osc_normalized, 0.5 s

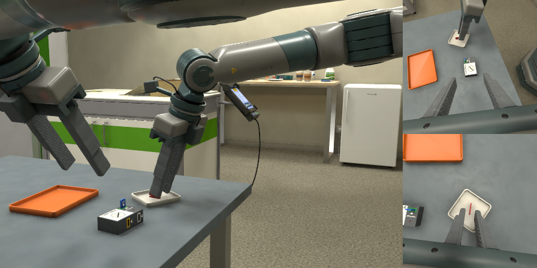R 839 -13 28, 34 2 -94, 6 -100 0, 22. L 808 216 132, 3 -57 -82, -100 -6 0, 63. Camera 312 647 285, 54 -83 -17, -84 -54 0

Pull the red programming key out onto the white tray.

[-0.088, -0.009, 0.509, 0.000, 0.000, 0.000, 0.66, 0.000, 0.000, 0.000, 0.000, 0.000, 0.000, 0.01]
